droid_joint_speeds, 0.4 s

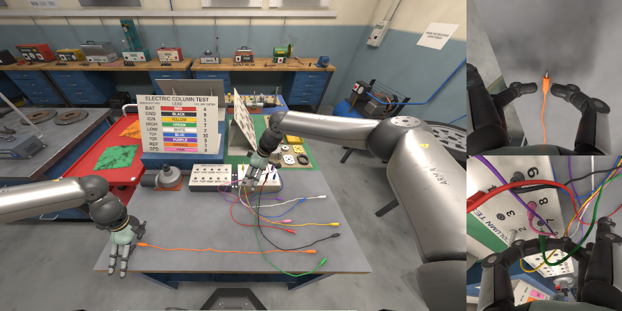R joints 93 25 -108 79 -61 13 -18, 612 -85 103, 2 26 -96, -96 26 5, 6, tips 0 -15 129, 23 86 142, 0 8 132, -23 79 144. L joints 94 73 -124 122 -67 -11 -53, 334 372 25, -10 0 -99, 98 -16 -10, 18, tips 0 18 129, 23 -101 131, 0 -17 130, -23 -102 129. Torso joints 858. Base. Head 0 44. Camera 138 1 688, 72 0 -70, 0 -100 0

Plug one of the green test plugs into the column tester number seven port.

[0.00, 0.01, 0.00, 0.00, 0.00, 0.00, -0.01, 1.00, 0.000, 0.000, 0.000, 0.000, 0.000, 0.000, 0.000, 0.000, 0.000, 0.000, 0.000, 0.000, 0.00, -0.01, 0.01, 0.00, 0.00, 0.00, 0.01, 0.86, 0.000, 0.000, 0.000, 0.000, 0.000, 0.000, 0.000, 0.000, 0.000, 0.000, 0.000, 0.000, 0.000, 0.000, 0.000, 0.000, 0.00, 0.00]
